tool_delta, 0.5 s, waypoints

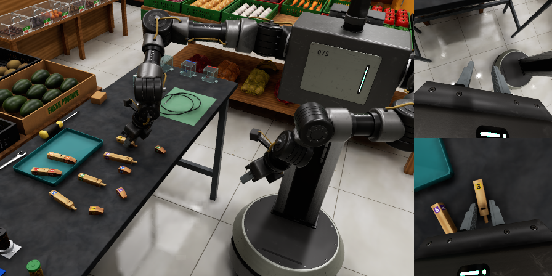R -223 827 1078, -38 90 22, 50 0 87, 28. L 176 694 780, -33 84 44, 80 0 60, 40. Camera 843, 4 59 81, 100 -7 0

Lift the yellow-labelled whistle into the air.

R502500496500500500472 L500500500
